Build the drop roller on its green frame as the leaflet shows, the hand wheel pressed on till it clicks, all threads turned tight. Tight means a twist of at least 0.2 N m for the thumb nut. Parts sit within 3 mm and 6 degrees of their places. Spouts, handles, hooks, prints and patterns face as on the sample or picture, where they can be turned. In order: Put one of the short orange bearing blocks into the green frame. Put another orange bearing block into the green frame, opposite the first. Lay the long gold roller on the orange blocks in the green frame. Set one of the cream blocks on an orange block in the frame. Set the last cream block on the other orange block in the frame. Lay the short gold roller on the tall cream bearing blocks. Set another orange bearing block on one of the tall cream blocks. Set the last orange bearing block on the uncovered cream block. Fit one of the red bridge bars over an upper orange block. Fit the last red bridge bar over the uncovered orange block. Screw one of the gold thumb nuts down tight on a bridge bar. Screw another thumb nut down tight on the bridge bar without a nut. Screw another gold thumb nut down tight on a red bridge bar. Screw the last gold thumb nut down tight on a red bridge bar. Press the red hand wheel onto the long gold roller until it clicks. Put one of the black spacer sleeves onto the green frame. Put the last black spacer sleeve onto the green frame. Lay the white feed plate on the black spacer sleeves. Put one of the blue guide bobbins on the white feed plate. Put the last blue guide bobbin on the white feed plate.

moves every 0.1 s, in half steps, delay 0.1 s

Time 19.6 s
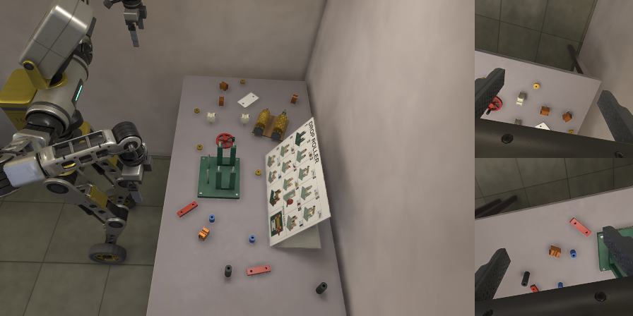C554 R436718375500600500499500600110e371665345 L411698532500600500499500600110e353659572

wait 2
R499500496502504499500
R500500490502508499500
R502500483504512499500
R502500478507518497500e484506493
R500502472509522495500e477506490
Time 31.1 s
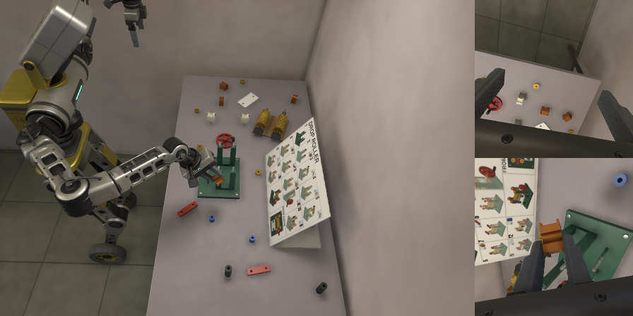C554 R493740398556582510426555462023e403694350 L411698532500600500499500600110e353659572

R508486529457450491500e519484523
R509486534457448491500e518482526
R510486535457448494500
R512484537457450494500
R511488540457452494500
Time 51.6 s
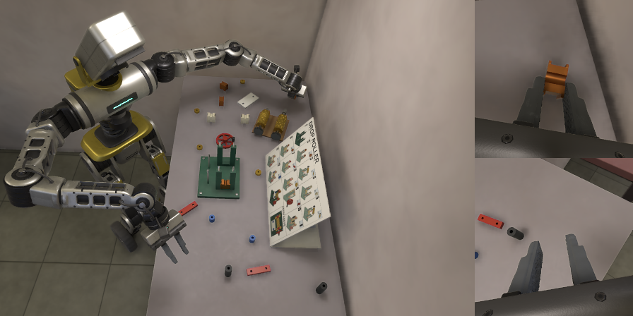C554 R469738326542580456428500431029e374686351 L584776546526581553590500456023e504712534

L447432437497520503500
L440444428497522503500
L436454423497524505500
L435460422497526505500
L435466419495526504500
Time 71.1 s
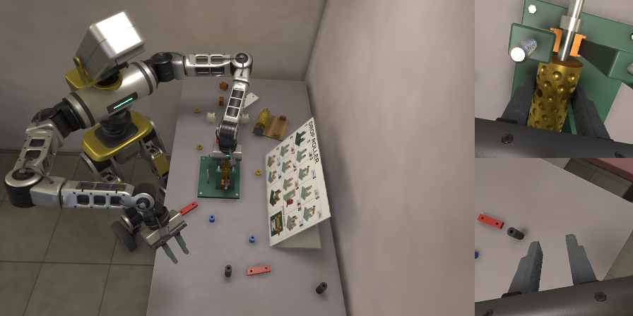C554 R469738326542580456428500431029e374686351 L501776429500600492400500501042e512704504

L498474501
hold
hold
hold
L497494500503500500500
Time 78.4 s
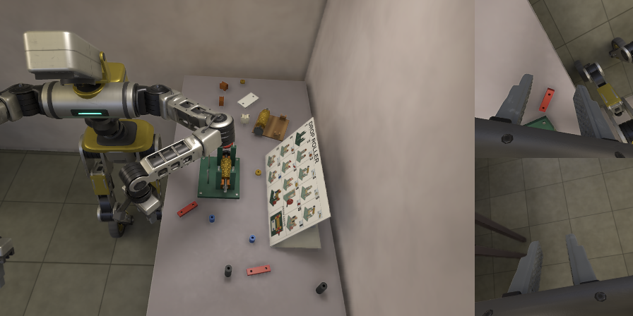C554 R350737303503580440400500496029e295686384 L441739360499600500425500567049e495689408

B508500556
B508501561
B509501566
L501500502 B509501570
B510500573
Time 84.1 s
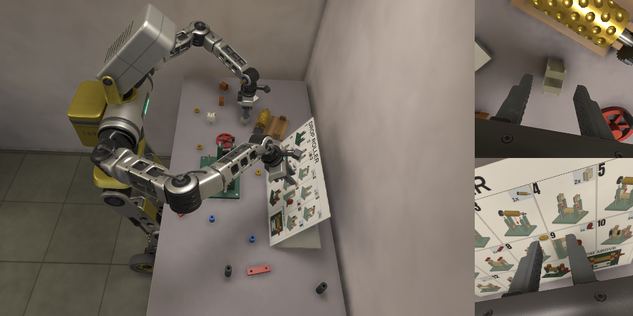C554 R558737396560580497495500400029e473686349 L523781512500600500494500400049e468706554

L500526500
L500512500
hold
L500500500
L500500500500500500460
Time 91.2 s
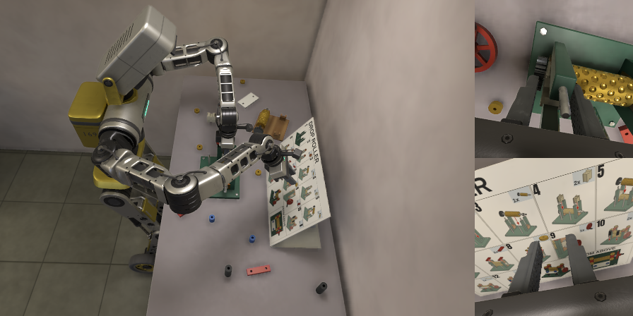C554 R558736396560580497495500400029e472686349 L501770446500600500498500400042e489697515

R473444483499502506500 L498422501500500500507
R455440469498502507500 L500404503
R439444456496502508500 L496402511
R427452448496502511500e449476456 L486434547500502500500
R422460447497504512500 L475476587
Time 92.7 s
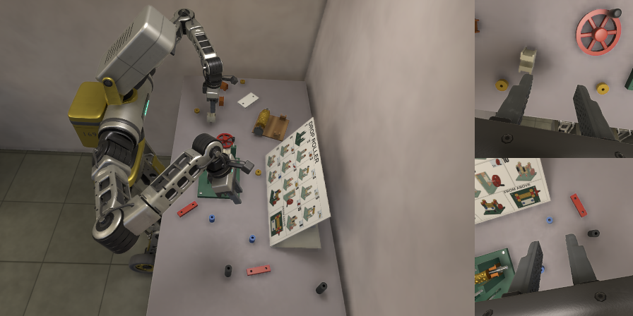C554 R509714363541590488490492401029e436685322 L485761503500600499492500400049e453698565

L486564550e455520521
L493556529500502500500
L498540514
R500500500 L498526504
L500512500
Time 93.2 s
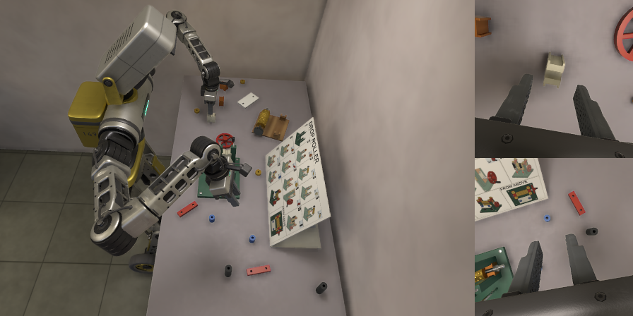C554 R508715362541590488490491401029e435686322 L483775512500600499491499400049e442704571

hold
hold
L500512500
L500526500
L500540500500498500500
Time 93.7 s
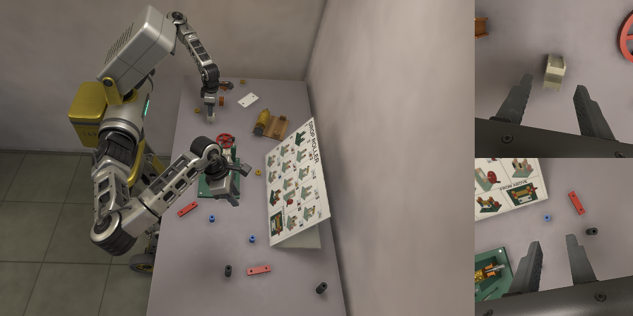C554 R508715362541590488490491401029e435686322 L483778512500600500491500400049e443705570

L500546500
L500540500
L500526500
L501512502502500499500
L500504500
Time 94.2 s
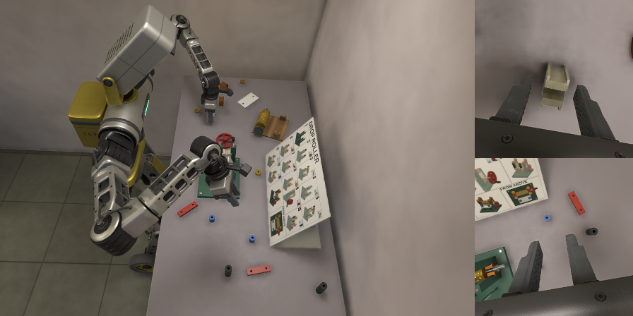C554 R508715362541590488490491401029e435686322 L483787512500600500492500400049e445708570

hold
L500500500500500500460
L500500500500500500460
L500500500500500500466
hold
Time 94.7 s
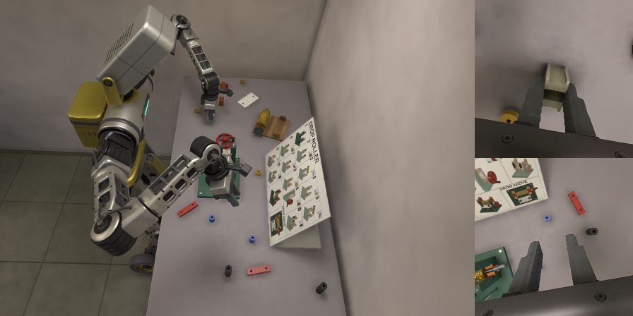C554 R508715362541590488490491401029e435686322 L483787512500600500492500400022e445708569

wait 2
L500488500
L500472500
L500448497
L501426492
L504412479
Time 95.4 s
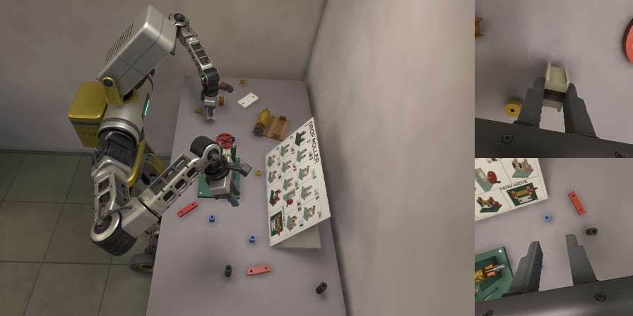C554 R508715362541590488490491401029e435686322 L483779512500600500492500400022e444706570

L508406465498498501500e524464486
L511408450
L513414436501498502500
R500500500 L515426423
L518438414500498500500
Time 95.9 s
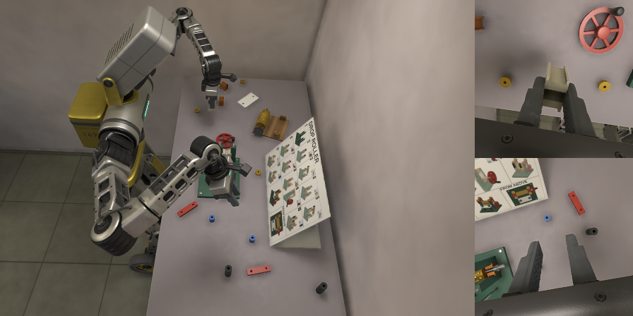C554 R508715362541590488490491401029e435687322 L485755499500600500494500400022e452697566

L519448408
L518456404
L520462400500498500500e566456416
L521468398
L520474397499498498500
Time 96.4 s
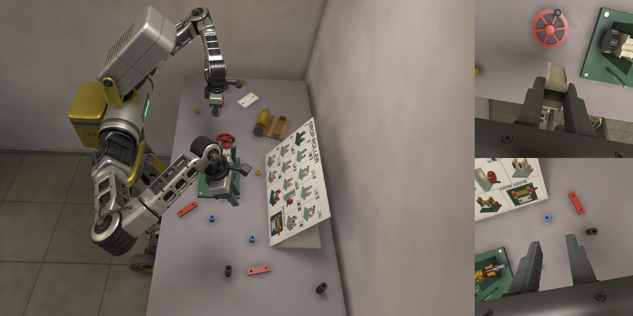C554 R508715362541590488490491401029e435686322 L490742474500600501495501400022e471685546

L520478397497498500500
L521480396
L521484396500498500500
L521488396
L520490394499498498500
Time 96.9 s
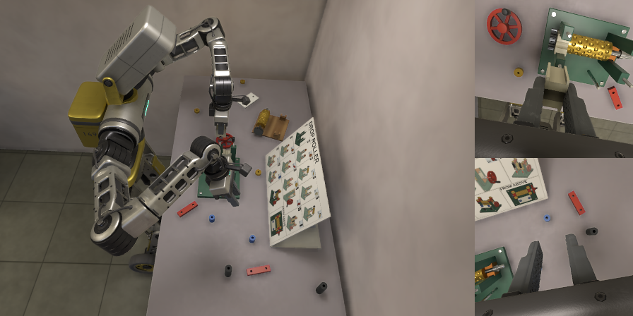C554 R508716362541590488490491401029e435686322 L495737445499600501497501400022e483680519

L520498394
L521508398499498498500
L518526414
L514542435
L510550464
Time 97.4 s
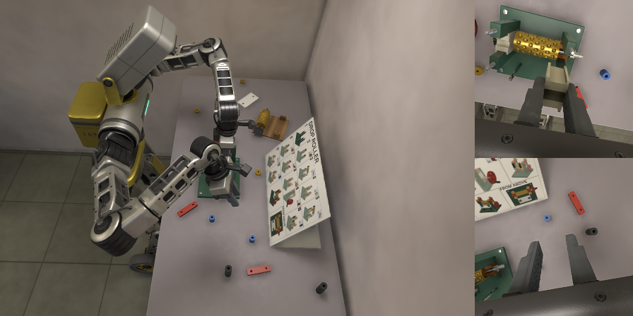C554 R508716362541590488490491401029e435686322 L499740419499600501498501400022e486682492

L506546488
L503536500
L501524502
hold
hold
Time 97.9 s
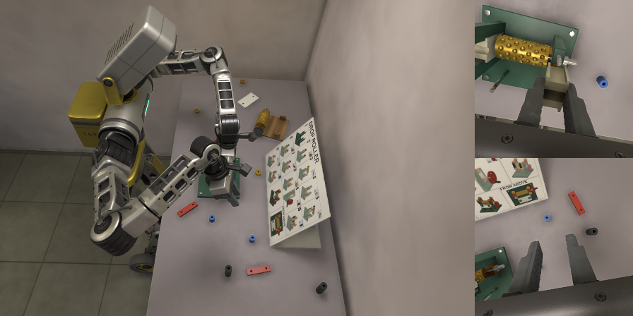C554 R508716362541590488490491401029e435686322 L500749416500600500498500400022e487687487

L500500500
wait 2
L500504500
L500510500
L500512500
L500510500
L500510500
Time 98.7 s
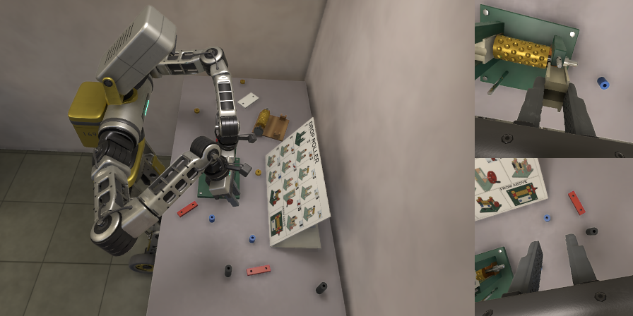C554 R508716362541590488490491401029e435686322 L500751416500600500498500400022e487688487

L500510500
L500508500
hold
hold
hold
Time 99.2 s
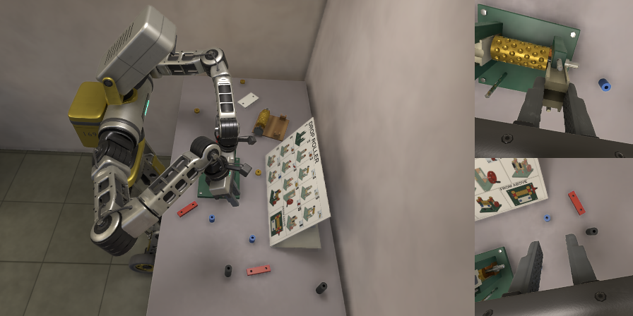C554 R508716362541590488490491401029e435686322 L500753416500600500498500400022e487689487

L500510500
L501522502
L501538502
L500548500
L500552500e502516493
L501548502e502516496
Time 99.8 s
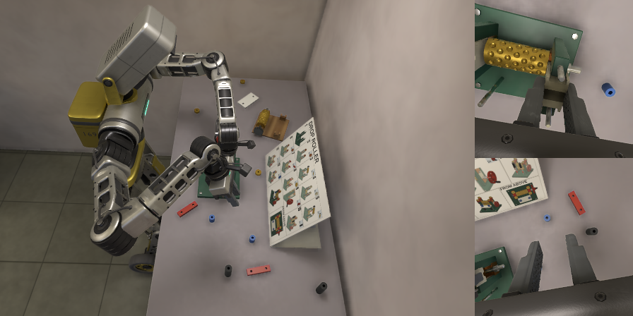C554 R508716362541590488490491401029e435686322 L500761416500600500498500400022e488693486

L501536502
L500528500
L500520500
L500516500500498500510
L501508502500498500507
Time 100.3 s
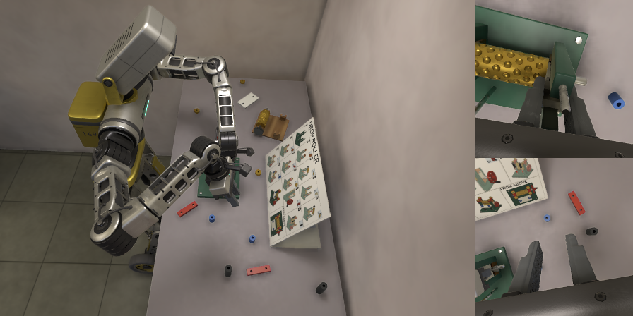C554 R508716362541590488490491401029e435686322 L500770416500600500498500400022e488697485

L500502500500500500500
hold
hold
hold
L500488500500500500513
L500472500500500500526
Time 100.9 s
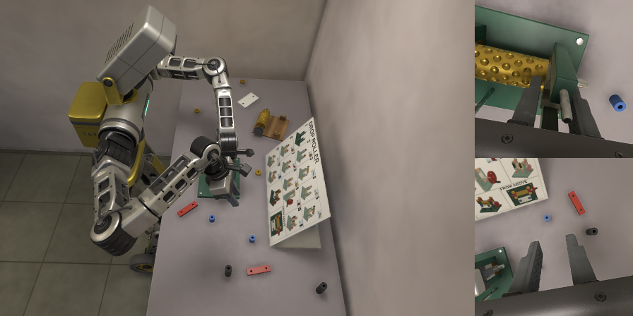C554 R508716362541590488490491401029e435686322 L500771416500600500499500400029e488698485

L500446500
L500424500500500500513
L501404502
L505400509500498500500
L519426543500488500500
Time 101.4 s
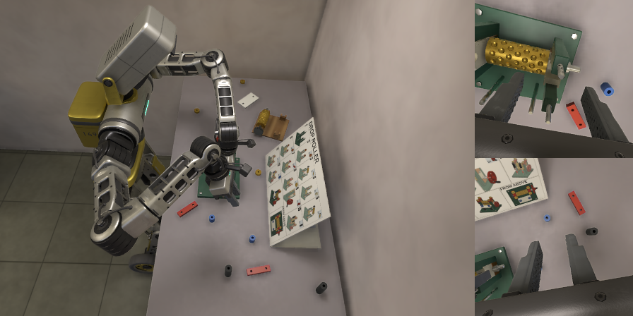C554 R508716362541590488490491401029e435686322 L500755416500600500499500400068e487689487

L534462578500480500500
L545488597500474500500
L546500602501470502500
L546504602501466502500
L547508600500464500500
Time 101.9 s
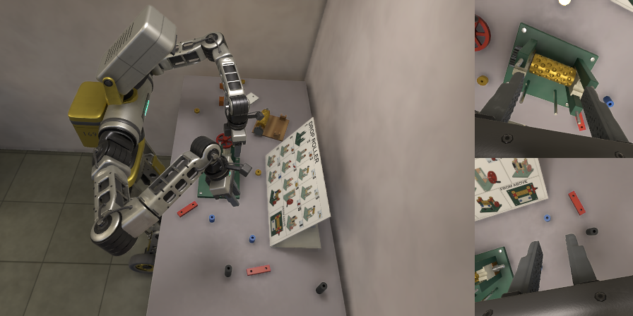C554 R508716362541590488490491401029e435686322 L510745436500600500518500402068e487684505

L546512599500462500500
L545514600500460500500
L545514600500458500500
L545514600501458502500
L546518599501458502500
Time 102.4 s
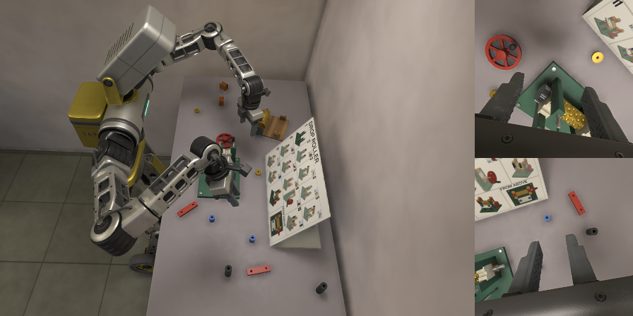C554 R508716362541590488490491401029e435686322 L522747463500600499552499414068e484686524

L545522597502458499500
L545526597502460499500e484510538
L544528596500462500500
L542536594500464500500
L541546590500466500500
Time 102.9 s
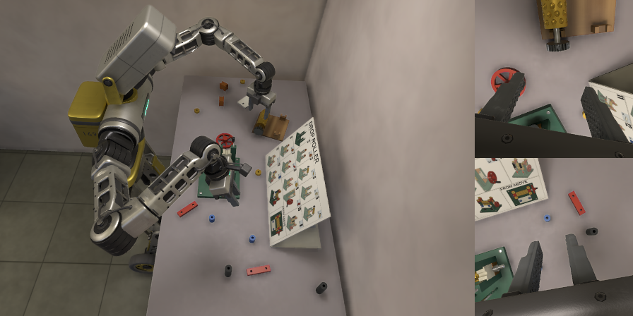C554 R508715362541590488490491401029e435686322 L535753489500600500580500440068e480690536

L538556580502470499500
L531562567502474499500
L521562545500480500500
L511556527500486500500
L506540511502492499500
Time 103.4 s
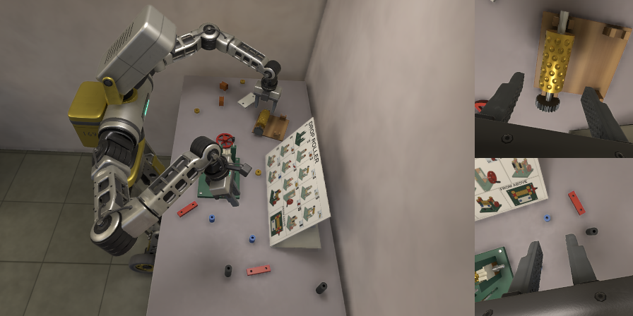C554 R508716362541590488490491401029e435686321 L544768509500600500593500463068e480699539

L503524503502496499500
L500512500
hold
hold
hold
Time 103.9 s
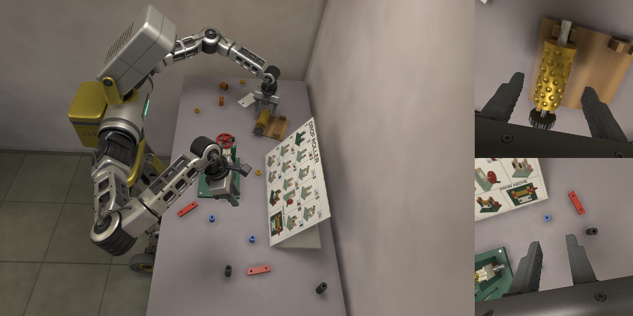C554 R508716362541590488490491401029e435686321 L544775510500600500594500467068e480702539

L500506500
L500518500
L500534500
L500542500
L500542500
L500536500
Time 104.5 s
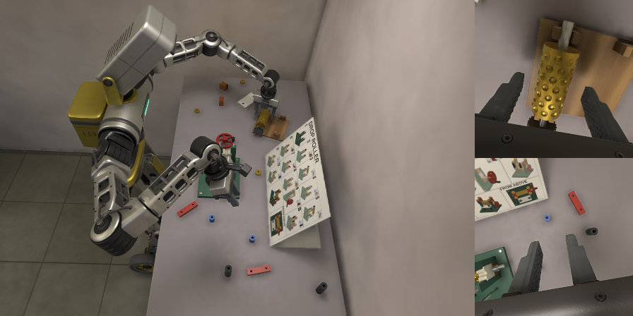C554 R508716362541590488490491401029e435686322 L544781510500600500594500467068e481705538

L500526500
L500516500
hold
L500502500
L500500500500500500460
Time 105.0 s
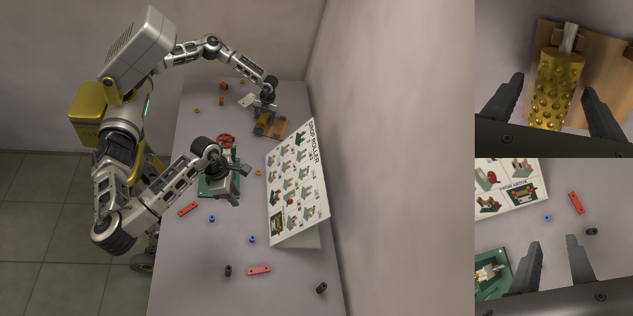C554 R508716362541590488490491401029e435686322 L544787510500600500594500467068e481708537

L500500500500500500460
L500500500500500500460
L500500500500500500490
L500500500500500500490
L500500500500500500490
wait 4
L500488500
L500472500500502500500
L502438499499508498500
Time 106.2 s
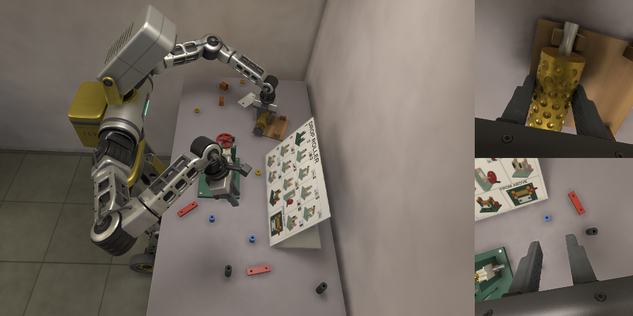C554 R508716362541590488490491401029e435686321 L544787510500600500594501467042e481708537

L499406493499518498500
L492390481499536498500
L485384468497552500500e491446508
L478392453498562501500e490446500
L469408443500566500500e495458497
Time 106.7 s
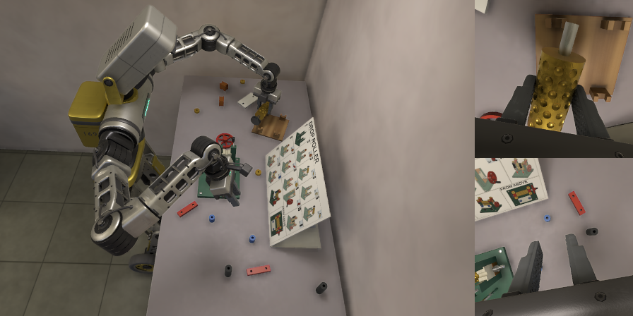C554 R508716362541591488490491401029e435686322 L543766507500600500583500444042e479698540

L466428435500568500500e497466493
L465440434497568500500e500472490
L465452434498568501500e503476485
L463458432498568501500e506482482
L463464432500568500500e507482479
